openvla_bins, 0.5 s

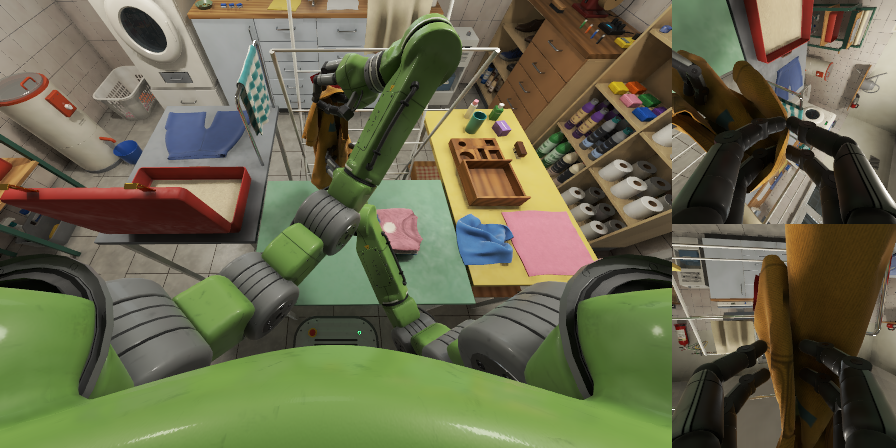R 21 -215 678, -15 -82 55, -99 14 -7, 34, tips 19 -26 146, 18 25 147, -18 25 147, -18 -25 147. L -31 -297 518, -67 -17 72, -61 -44 -67, 0, tips 19 9 145, 18 -6 143, -18 -7 144, -18 7 144. Base. Head 0 62. Camera 1600, 0 -47 -88

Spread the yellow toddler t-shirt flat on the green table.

128 128 128 128 128 128 69 128 128 128 128 128 128 128 128 128 128 128 128 128 128 128 128 128 128 0 128 128 128 128 128 128 128 128 128 128 128 128 128 128 128 128 128
